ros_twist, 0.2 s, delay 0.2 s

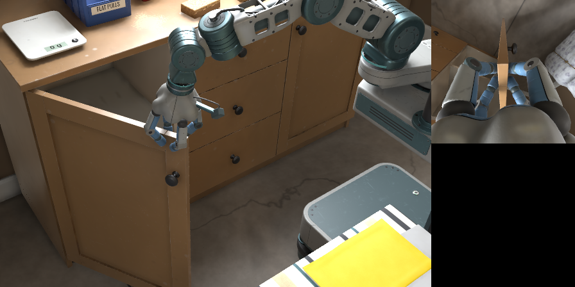R 275 672 761, 15 8 -99, 25 96 12, 24, tips 0 -22 156, 21 0 156, 0 21 156, -22 0 156. Camera -576 1172 1615, 60 -45 -66, -58 -81 2

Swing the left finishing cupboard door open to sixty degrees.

twist: {linear: {x: -0.004, y: -0.003, z: 0.027}, angular: {x: 0.00, y: 0.00, z: 0.00}}
gripper: {position: 0.029}
thumb: {thumb_x: 0.000, thumb_y: -0.038, thumb_z: 0.008}
index: {index_x: 0.048, index_y: 0.000, index_z: 0.012}
middle: {middle_x: 0.000, middle_y: 0.048, middle_z: 0.012}
ring: {ring_x: -0.048, ring_y: 0.000, ring_z: 0.012}
